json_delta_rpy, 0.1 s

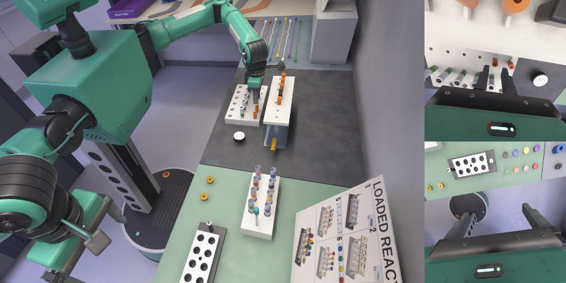R 381 -480 321, 0 0 -100, 0 -100 0, 110. L 537 247 102, 0 0 -100, -1 -100 0, 26. Base. Camera 680 -546 748, -30 61 -74, 95 28 -15

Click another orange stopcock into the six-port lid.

{"left": {"position": {"x": 0.3, "y": 0.3, "z": -8.9}}}
